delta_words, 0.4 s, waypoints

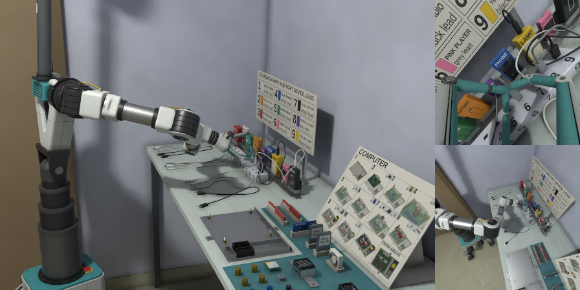R 185 732 2089, 90 41 12, -36 88 -31, 3, tips 0 -3 165, 12 3 167, -9 1 167. Base. Camera 796, 0 31 95, 100 -1 0

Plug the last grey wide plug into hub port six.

R left 10 down 11 away 2 tipnear 6 ccw 3 tipleft 8 close 3t500502499i492500497m505501497 B500500500
